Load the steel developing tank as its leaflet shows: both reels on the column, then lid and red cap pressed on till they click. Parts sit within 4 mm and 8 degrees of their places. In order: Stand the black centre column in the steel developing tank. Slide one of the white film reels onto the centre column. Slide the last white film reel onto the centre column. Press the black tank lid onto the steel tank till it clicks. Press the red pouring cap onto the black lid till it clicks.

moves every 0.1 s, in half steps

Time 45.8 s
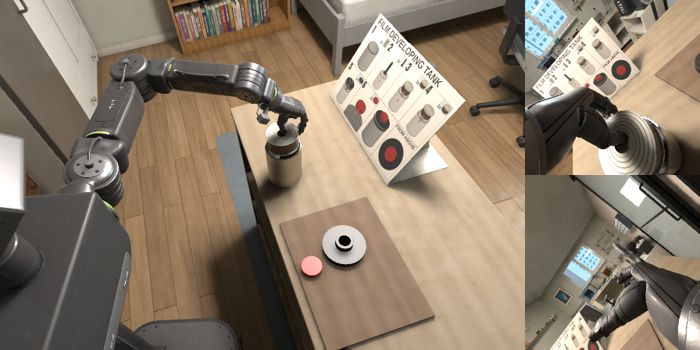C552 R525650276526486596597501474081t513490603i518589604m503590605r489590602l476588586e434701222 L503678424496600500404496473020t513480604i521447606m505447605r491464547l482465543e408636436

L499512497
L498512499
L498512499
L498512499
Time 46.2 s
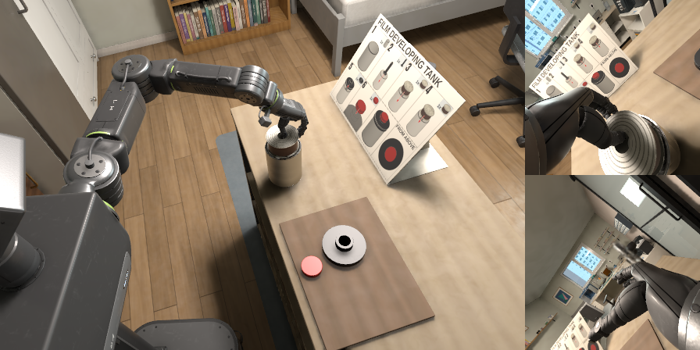C552 R525650276526486596597501474081t513490603i518589604m503590605r489590602l476588586e434701222 L503680424495600501404495473020t513480604i521447606m505447605r491464547l482465543e409636436

L498512499
L499514497
L497514497t501485496i498509497m501504498
L497514497
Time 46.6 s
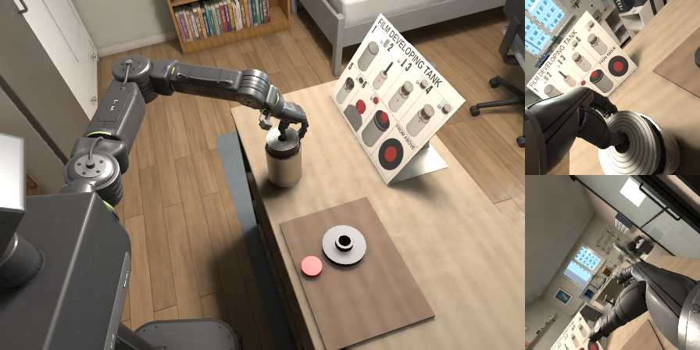C552 R525650276526486596597501474081t513490603i518589604m503590605r489590602l476588586e434701222 L503682424495600501404495473020t512480604i520447606m505446605r491464547l482465543e409637436

L497512497
L498512499
L498512499
L498510499t501489498i499507499m499503500
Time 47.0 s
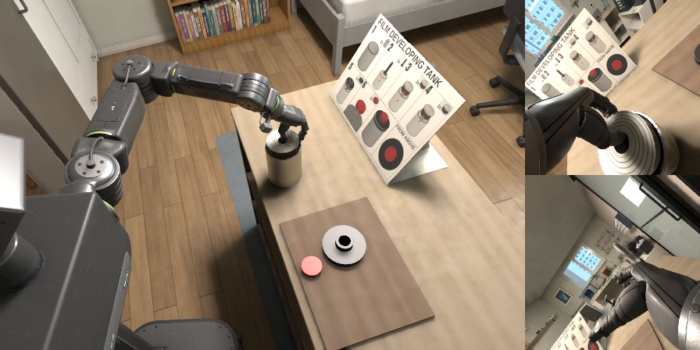C552 R525650276526486596597501474081t513490603i518589604m503590605r489590602l476588586e434701222 L503685424495600501404495473020t512480604i520447606m506446605r491464547l482465543e409637436

hold
hold
Li498507498
hold
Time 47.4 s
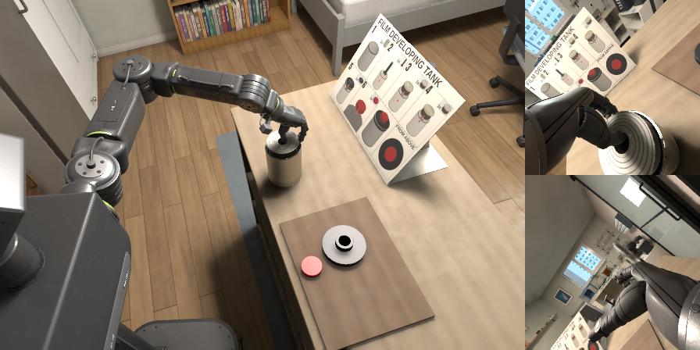C552 R525650276526486596597501474081t513490603i518589604m503590605r489590602l476588586e434701222 L503685424495600501404495473021t512480605i520447606m505446606r491464547l482465543e409637436

hold
Lt501494499i500504499m500502499
Lt500499500i501500500m500499500
Lt500501500i500499500
